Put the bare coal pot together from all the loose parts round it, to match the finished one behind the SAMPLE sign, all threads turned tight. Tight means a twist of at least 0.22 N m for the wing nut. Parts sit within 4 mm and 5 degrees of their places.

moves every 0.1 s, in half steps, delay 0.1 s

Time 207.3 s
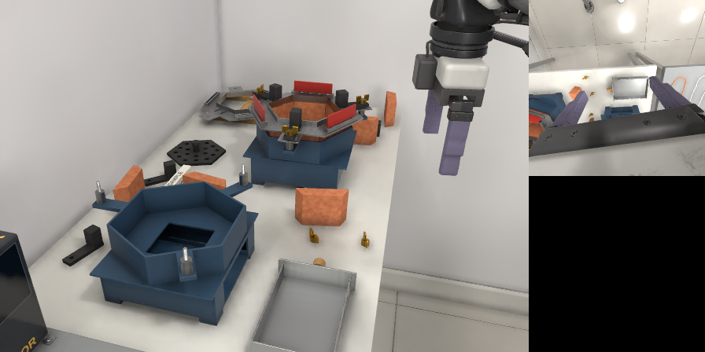C530 R559574393500600500488500401110e596538314

hold
R498498502500494500500
R494496504500486500500
R487502509500468500500
R477514514500448500460
R471532516500434500460
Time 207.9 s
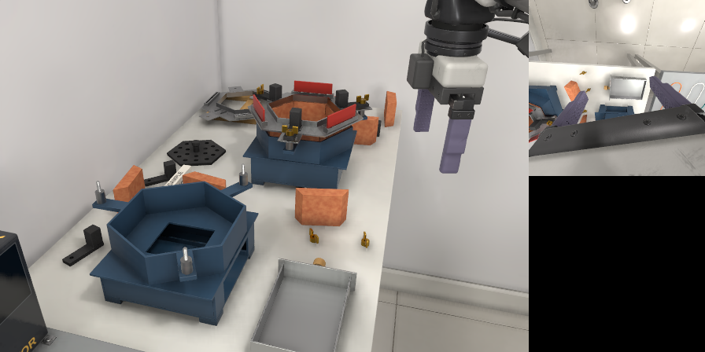C530 R557574394500600500499500400110e596535315

R467544518500426500460
R467552520500422500471e475498516
R467556520500420502500e469512514
R467556520500420502500e465520514
R467556520500420500500e463528513
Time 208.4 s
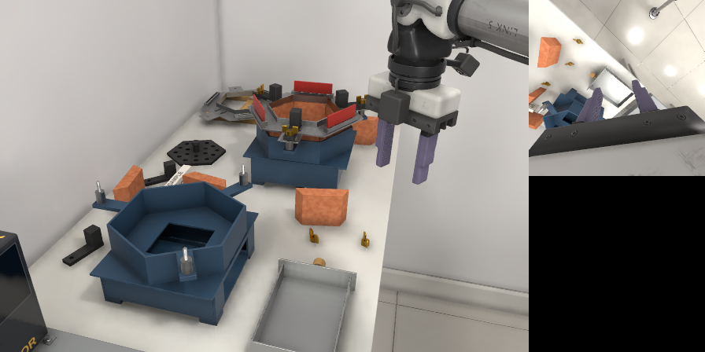C530 R549587399500600500567499426052e590532319

R467556520502420500500e465522516
R465556520500420502500
R467554520500422502500
R467554520500422502500
R465554520500420502500
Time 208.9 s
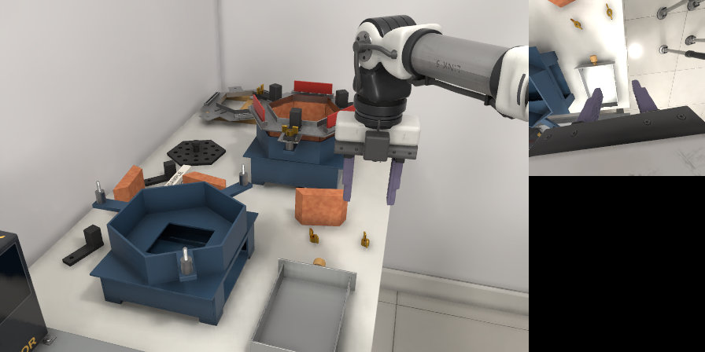C530 R540602405501600500599499488052e582535325

R465554520500420502500
R467554520502420502500
R467556520502420502500
R467556520500420500500
R465554520500422500500
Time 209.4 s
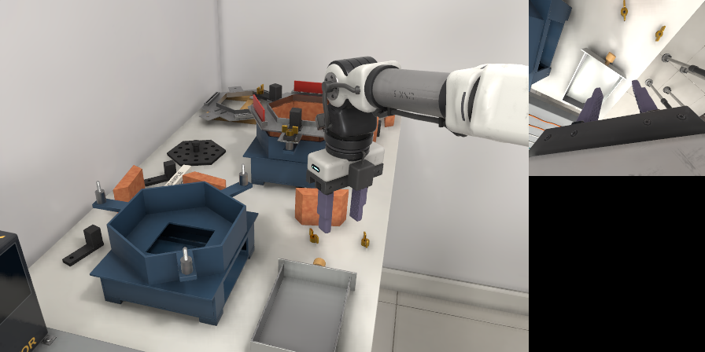C530 R531617410500600500582500557052e573537332

R467554518500424502500
R471554516500430502500
R477546514500444502500
R485536511500462502500
R492522505502480500500
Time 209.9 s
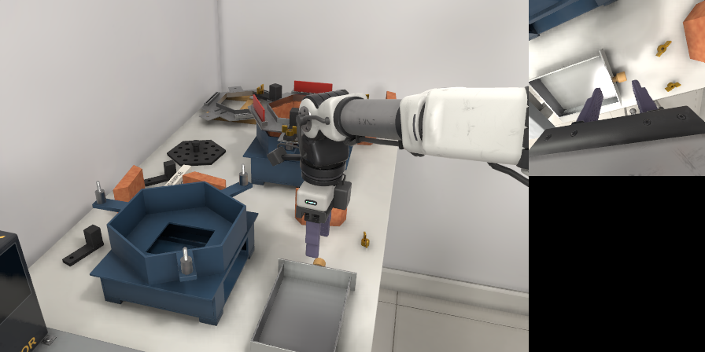C530 R524630415500600499535500594052e566541340

R498508502
hold
hold
R500500500
R504506498
R510514497
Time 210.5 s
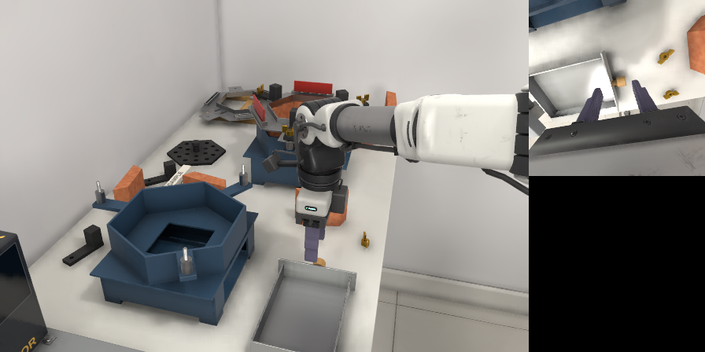C530 R524632415501600500530499595052e564543341

R512524499
R508536499
R504548500
R502552500
R500544500
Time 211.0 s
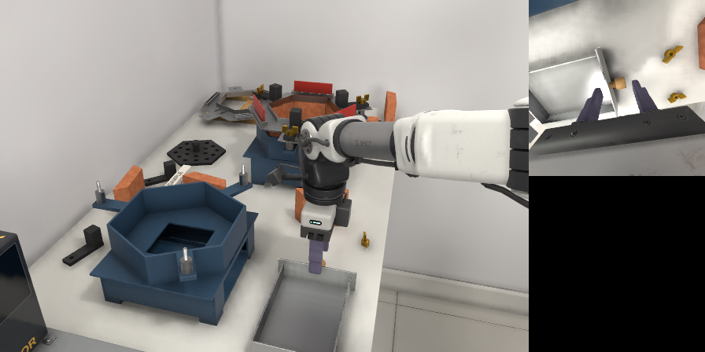C530 R526638415501600500530499595052e564546340

R500530500
R500516500
hold
hold
R500500500500500500460
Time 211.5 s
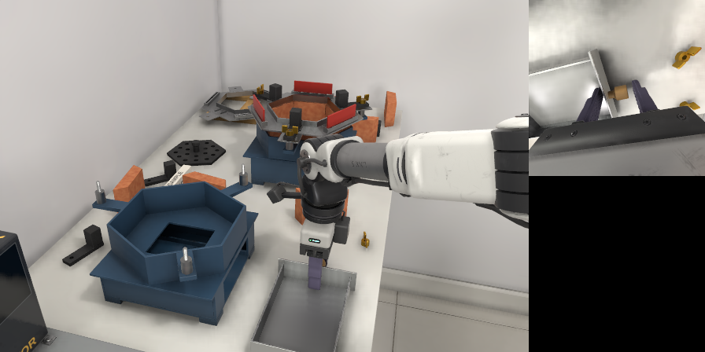C530 R526646415501600500530499595052e562550341

R500500500500500500460
R500500500500500500460
hold
hold
R500500500500500500462
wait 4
R502482498500504500500
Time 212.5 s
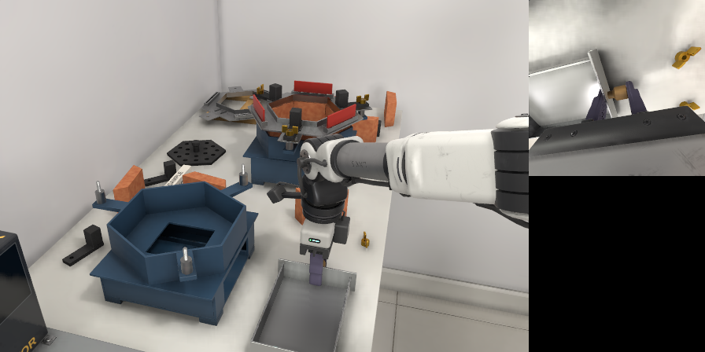C530 R526646415501600501530499595033e562550341

R504462496500508500500
R507436491498520500500
R513416485498532500500
R519406481498546500500
R522408474498554500500e538460469
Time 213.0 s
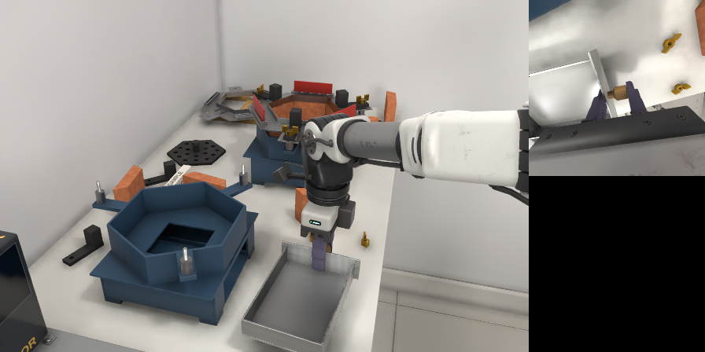C530 R527637414501600501540499592033e566544338

R526412472498560500500
R526418470498562500500
R526432470498566500500
R528450468498570500500
R530470466500576500500
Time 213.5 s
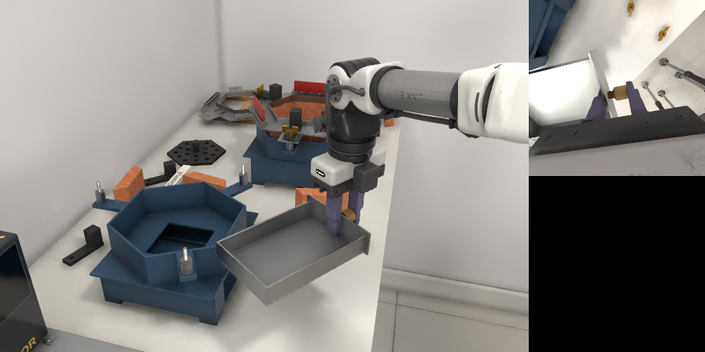C530 R534613406501600501584499554033e577535329

R532488464500578502500
R530510466500574502500
R526530468498564500500
R518562477498546500500
R511590483498530502500
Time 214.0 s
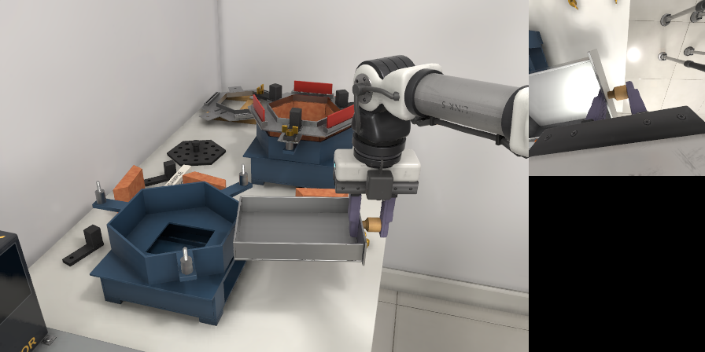C530 R541612397502600501600499490033e585540320

R507606489500520502500
R506604494500514502500
R504582496500508504500
R502554498500504504500
R500524500
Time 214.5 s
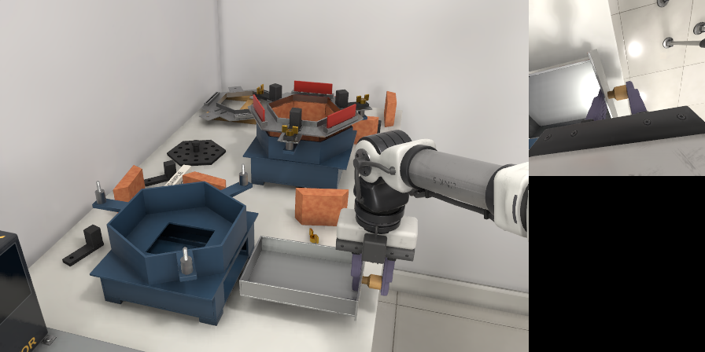C530 R543637395502600500596498472033e583552318

R500506500
hold
hold
R496498500
R492500503502502504500
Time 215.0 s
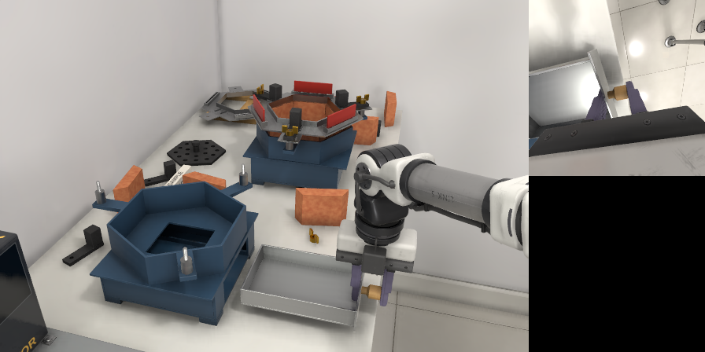C530 R544641395501600500596499471033e583554318

R490502505
R488502505
R488500505
R488500505
R488500505500500504500
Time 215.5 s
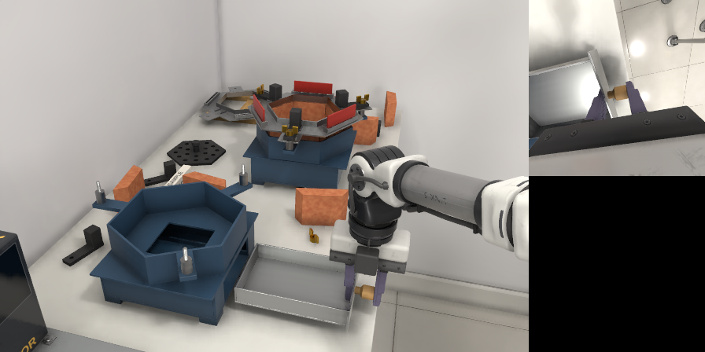C530 R541641396501600501595500470033e581555319

R488502505
R488500505
R488498503
R488498503
R488498503
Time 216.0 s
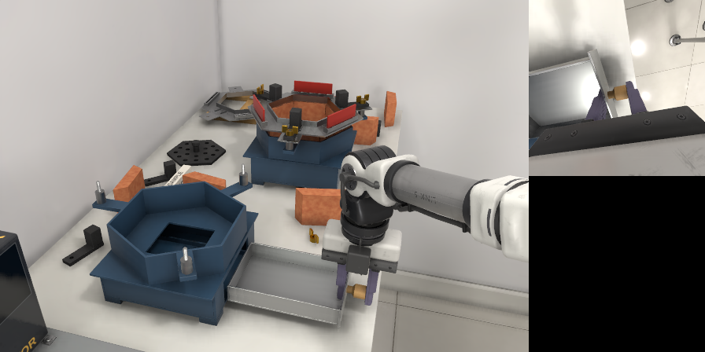C530 R538642397500600501595500470033e580556321

R488498505
R488496505
R488496505
R488498503
hold
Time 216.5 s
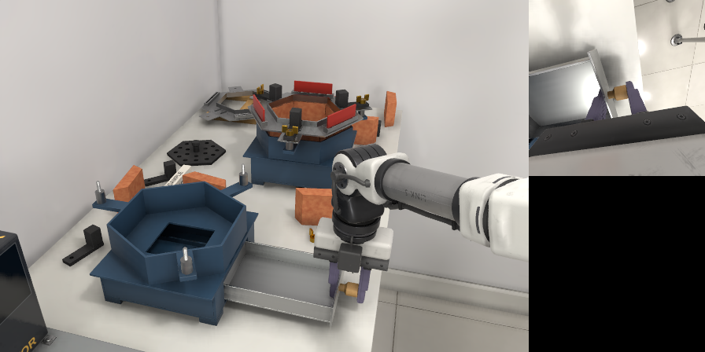C530 R535642398500600501595500470033e578556322

R496498500
hold
hold
R482498505
R465498511
R453498515
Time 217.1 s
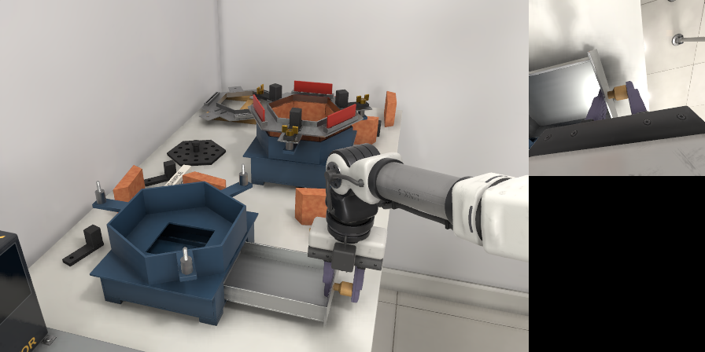C530 R532642399500600501595500470033e577556323

R447498516
R445496518
R445496518
R443496516
R443498516
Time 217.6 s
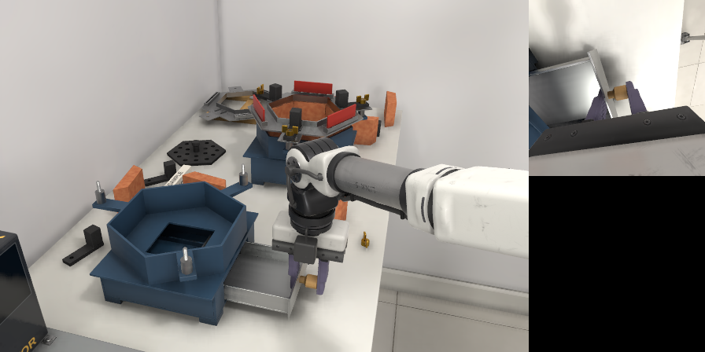C530 R518642403500600500595500470033e569558331

R443502518
R449508518500500502517
R467506510
hold
hold
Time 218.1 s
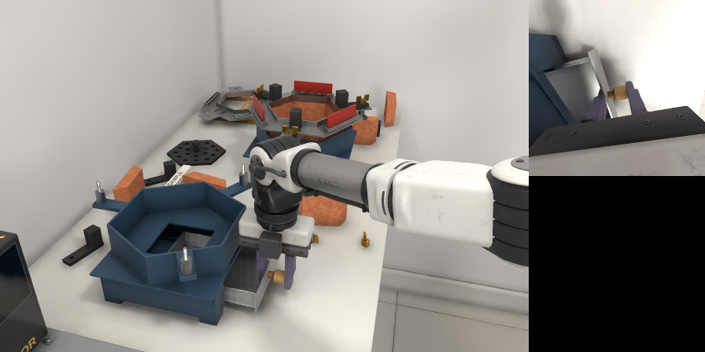C530 R507643407500600500595500470038e562561339

hold
hold
hold
hold
R500474500
R500450500
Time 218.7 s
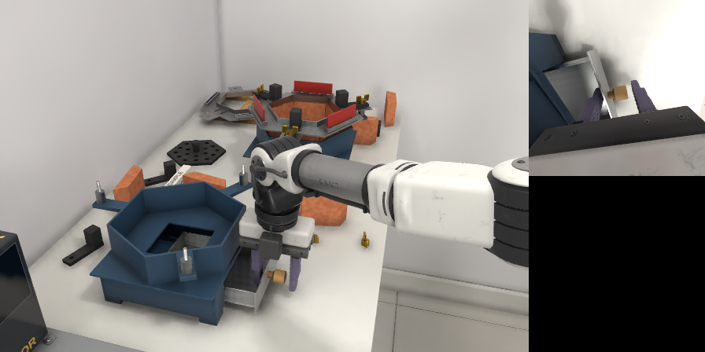C530 R507643407500600500595500470050e562561339

R500442500
R504452500
R524468494
R545488487
R561506480
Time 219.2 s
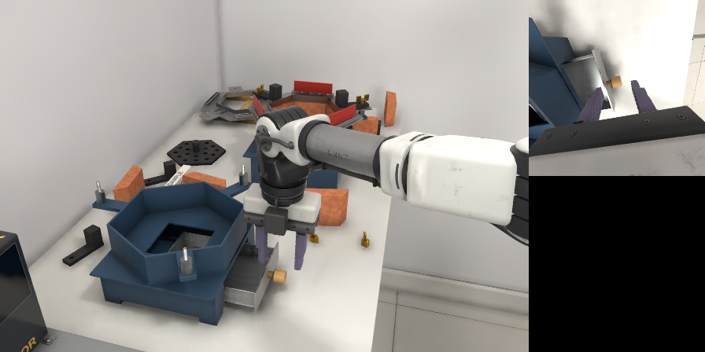C530 R508632406499600500595501470050e564554337

R563518480e530506464
R541538487498500498500
R516552495
R502546500
R496528500
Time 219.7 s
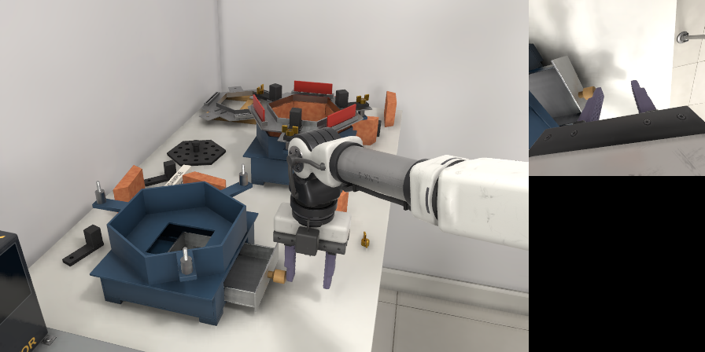C530 R520640402500600500595500470050e569556330

R484510505
R469502510
R459500513
R457500513
R461500513
